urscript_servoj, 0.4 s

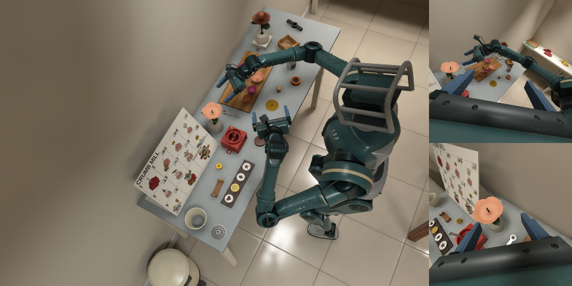R joints 69 39 -59 86 -109 53 0, 653 -140 214, 61 49 -62, 63 -78 1, 85. L joints 67 33 -21 127 -90 80 21, 374 45 439, 31 -87 -37, -92 -38 12, 110. Torso joints 425. Base. Camera 196 732 1635, 26 -38 -89, -94 -30 -15
servoj([1.2085, 0.6871, -1.0357, 1.4934, -1.8973, 0.9313, 0.0069]) # right
rq_move(57) # right
servoj([1.1735, 0.5691, -0.3606, 2.2181, -1.5684, 1.3998, 0.3674]) # left
rq_move(0) # left
set_torso([0.425])
set_base([0.000, 0.000, 0.0000])

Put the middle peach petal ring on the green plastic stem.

servoj([1.0875, 0.9582, -0.9778, 1.6845, -1.8804, 0.8811, 0.0655]) # right
servoj([1.1740, 0.5692, -0.3611, 2.2183, -1.5690, 1.4001, 0.3682]) # left
